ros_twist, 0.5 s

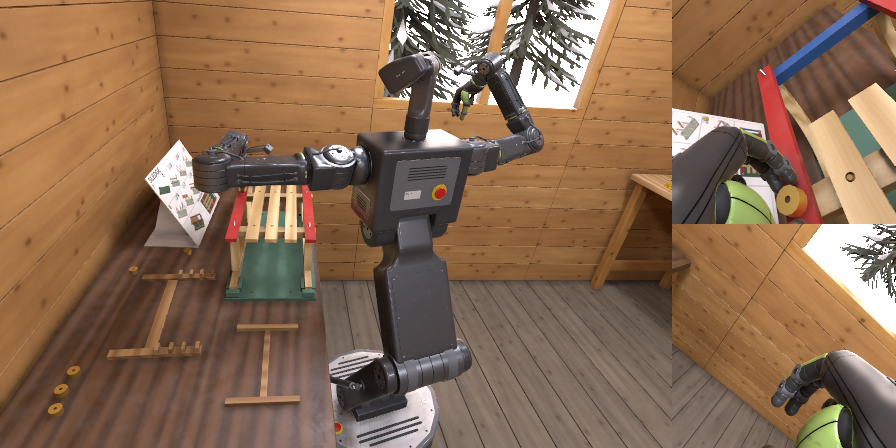R 359 -402 479, 0 0 -100, 98 -18 0, 34, tips 15 22 125, 24 71 126, 6 72 126, -10 40 66, -22 39 60. L 440 406 221, 0 1 -100, -99 17 0, 31, tips 15 -24 124, 24 -69 125, 7 -70 125, -10 -40 66, -22 -39 59. Base. Camera -917 617 831, 80 -35 -48, -36 -93 7

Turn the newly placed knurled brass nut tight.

right_twist: {linear: {x: 0.000, y: -0.001, z: 0.000}, angular: {x: 0.00, y: 0.00, z: 0.00}}
right_gripper: {position: 0.035}
right_thumb: {thumb_x: 0.000, thumb_y: 0.000, thumb_z: 0.000}
right_index: {index_x: 0.000, index_y: 0.000, index_z: 0.000}
right_middle: {middle_x: 0.000, middle_y: 0.000, middle_z: 0.000}
right_ring: {ring_x: 0.000, ring_y: 0.000, ring_z: 0.000}
right_little: {little_x: 0.000, little_y: 0.000, little_z: 0.000}
left_twist: {linear: {x: 0.006, y: -0.001, z: 0.002}, angular: {x: -0.02, y: 0.00, z: 1.72}}
left_gripper: {position: 0.031}
left_thumb: {thumb_x: 0.000, thumb_y: 0.000, thumb_z: 0.000}
left_index: {index_x: 0.000, index_y: 0.000, index_z: 0.000}
left_middle: {middle_x: 0.000, middle_y: 0.000, middle_z: 0.000}
left_ring: {ring_x: 0.000, ring_y: 0.000, ring_z: 0.000}
left_little: {little_x: 0.000, little_y: 0.000, little_z: 0.000}
cmd_vel: {linear: {x: 0.000, y: 0.000}, angular: {z: 0.000}}
